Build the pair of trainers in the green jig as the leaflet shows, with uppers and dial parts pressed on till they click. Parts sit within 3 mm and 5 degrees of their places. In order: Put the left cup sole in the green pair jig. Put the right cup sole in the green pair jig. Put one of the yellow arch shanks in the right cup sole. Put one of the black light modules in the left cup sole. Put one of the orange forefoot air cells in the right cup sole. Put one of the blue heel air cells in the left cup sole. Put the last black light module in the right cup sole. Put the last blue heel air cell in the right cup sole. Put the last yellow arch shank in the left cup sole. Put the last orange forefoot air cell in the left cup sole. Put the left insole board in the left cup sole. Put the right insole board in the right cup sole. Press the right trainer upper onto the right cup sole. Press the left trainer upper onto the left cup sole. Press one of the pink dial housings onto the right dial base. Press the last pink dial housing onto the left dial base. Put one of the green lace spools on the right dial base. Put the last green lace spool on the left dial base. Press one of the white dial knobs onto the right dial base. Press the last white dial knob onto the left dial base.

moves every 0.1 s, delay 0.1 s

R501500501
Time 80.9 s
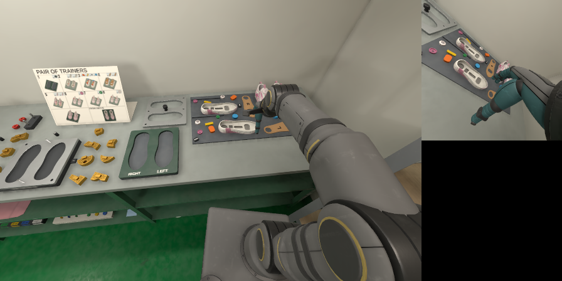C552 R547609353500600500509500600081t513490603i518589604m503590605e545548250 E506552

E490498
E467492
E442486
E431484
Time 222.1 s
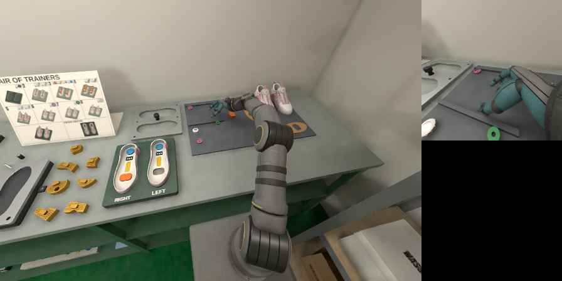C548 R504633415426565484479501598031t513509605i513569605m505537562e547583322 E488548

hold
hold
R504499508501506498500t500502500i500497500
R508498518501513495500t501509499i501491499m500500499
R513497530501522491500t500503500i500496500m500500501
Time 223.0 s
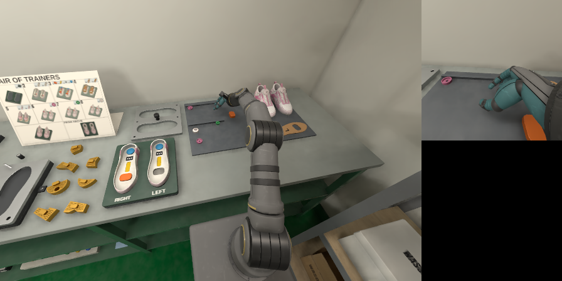C548 R511632430437577511517501598020t513517604i513561605m505537562e540582322 E488548

R529493519497535486500
R529493510495535486500t500499500
R528493501493535487500
R526493492492535488500
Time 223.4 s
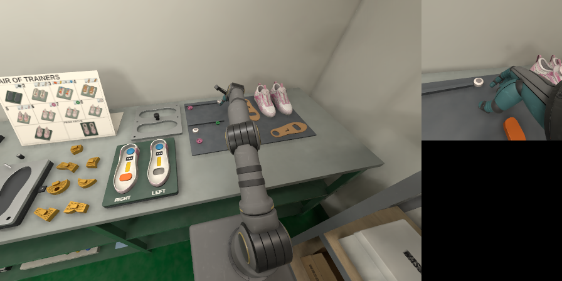C548 R522631436459586529556499583025t512513604i512566605m505537562e526583322 E488548

R524493485490535489500
R519493477489535491500
R515496470487535493500
R510501465487535494500
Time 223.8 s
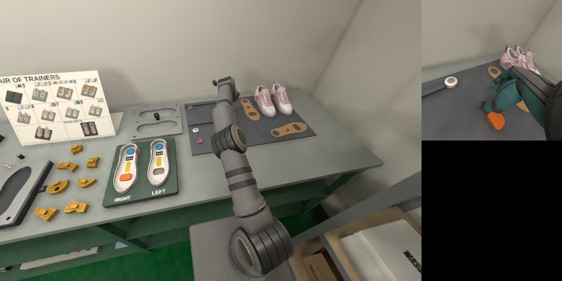C548 R531629431482594530585500553025t513513604i512566605m505537562e517589322 E488548

R508507465487532496500
R505513475491522497500
R503515488
R501512496
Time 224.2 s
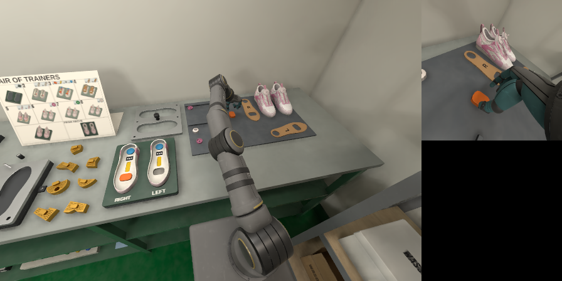C548 R534631420495597522598500521025t513513604i512566605m505537562e515594324 E488548

hold
R501502499
hold
hold
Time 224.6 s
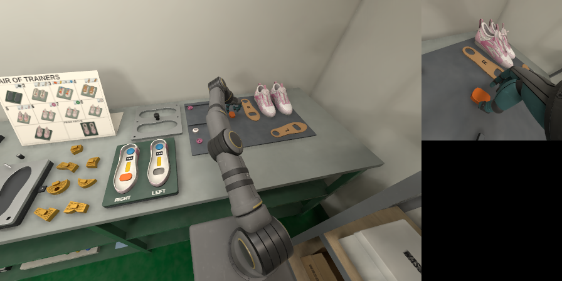C548 R534634420496598521598500520025t513513604i512566605m505537562e515595324 E488548

R500505501
R500511502499500500500
R500516502
R500515502
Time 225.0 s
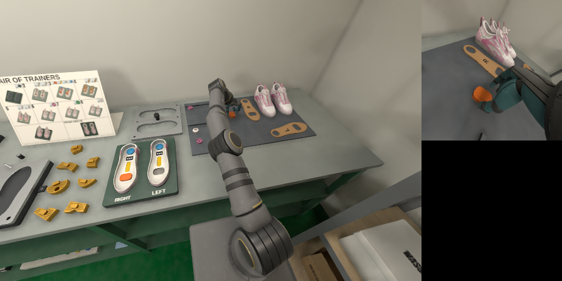C548 R533636420496598520598500520025t513513604i512566605m505537562e515596325 E488548

R500510501
hold
hold
Rt500503500i500498500
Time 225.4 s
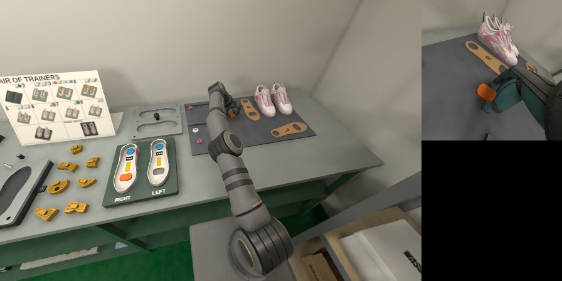C548 R533640421496598520598500520025t513513604i512566605m505537562e515598325 E488548

Rt500505500i500495500
hold
Rt500504500
Rt500504500i500496500
Rt500504500
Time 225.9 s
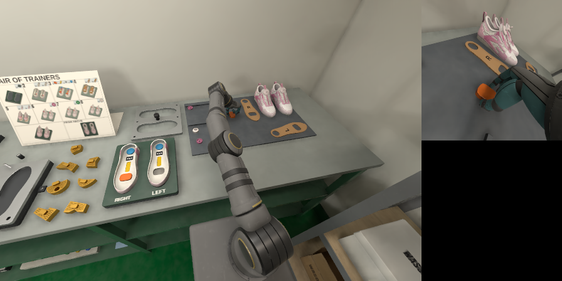C548 R533640421496598520598500520018t513518604i512562605m505537562e515598325 E488548

Rt500504500i500496500
Rt500501500i500499500
Rt500505499i501495499m500500499
Ri501494499m500500497
Rt500507498i501493499
